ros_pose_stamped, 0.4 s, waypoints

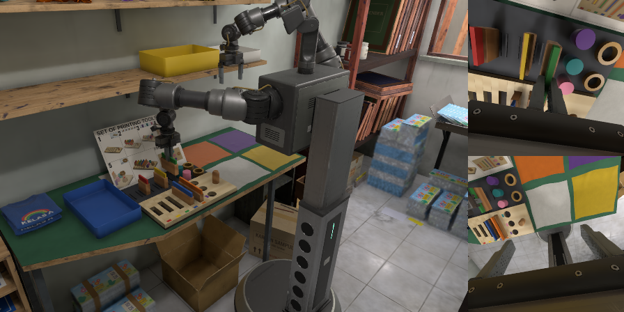R 458 6 489, 0 0 -100, 0 -100 0, 110. L 543 322 145, 1 0 -100, 2 -100 0, 7. Base. Camera -699 1100 895, 64 -62 -46, -69 -72 2
right_pose: {position: {x: 0.4576, y: 0.0062, z: 0.4894}, orientation: {x: 1.000, y: 0.000, z: -0.001, w: 0.000}}
right_gripper: {position: 0.1100}
left_pose: {position: {x: 0.5433, y: 0.3217, z: 0.1446}, orientation: {x: 1.000, y: 0.012, z: 0.003, w: 0.000}}
left_gripper: {position: 0.0073}
base: {forward: 0.0000, left: 0.0000, turn_left: 0.000}

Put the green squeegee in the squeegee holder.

right_pose: {position: {x: 0.4573, y: 0.0062, z: 0.4901}, orientation: {x: 1.000, y: 0.000, z: 0.000, w: 0.000}}
left_pose: {position: {x: 0.4859, y: 0.3501, z: 0.1697}, orientation: {x: 1.000, y: 0.013, z: -0.001, w: 0.000}}
left_gripper: {position: 0.0004}
